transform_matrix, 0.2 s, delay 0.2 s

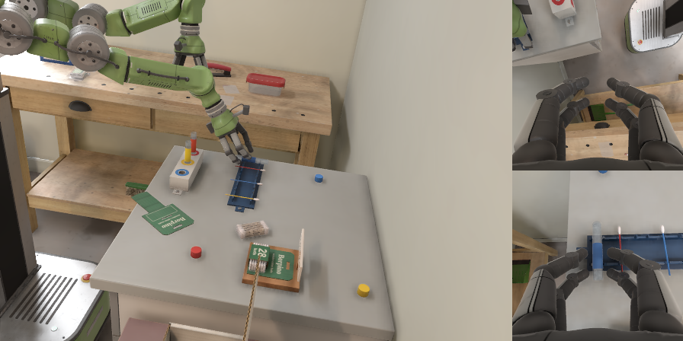R 712 75 39, 58 0 -82, 0 -100 0, 27, tips 18 -22 146, 18 22 146, -18 22 147, -18 -22 147. L 496 245 176, 8 -14 -99, -97 22 -11, 25, tips 18 21 147, 18 -20 147, -18 -20 147, -18 20 147. Base. Camera 831 -1124 679, -5 87 -50, 99 13 11
right matrix: 0.816 0.003 0.578 0.712 0.003 -1.000 0.000 0.075 0.578 0.001 -0.816 0.039; gripper: 0.027; thumb: 0.018 -0.022 0.146; index: 0.018 0.022 0.146; middle: -0.018 0.022 0.147; ring: -0.018 -0.022 0.147
left matrix: -0.236 -0.969 0.076 0.496 -0.965 0.224 -0.138 0.245 0.116 -0.105 -0.988 0.176; gripper: 0.025; thumb: 0.018 0.021 0.147; index: 0.018 -0.020 0.147; middle: -0.018 -0.020 0.147; ring: -0.018 0.020 0.147
base: 0.000 0.000 0.000

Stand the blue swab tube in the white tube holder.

right matrix: 0.816 0.003 0.578 0.712 0.003 -1.000 0.001 0.075 0.578 0.001 -0.816 0.040; gripper: 0.017; thumb: 0.018 -0.016 0.146; index: 0.018 0.016 0.146; middle: -0.018 0.015 0.147; ring: -0.018 -0.015 0.147
left matrix: -0.238 -0.968 0.075 0.496 -0.964 0.227 -0.138 0.245 0.116 -0.105 -0.988 0.176; gripper: 0.026; index: 0.018 -0.021 0.147; middle: -0.018 -0.021 0.147; ring: -0.018 0.021 0.147
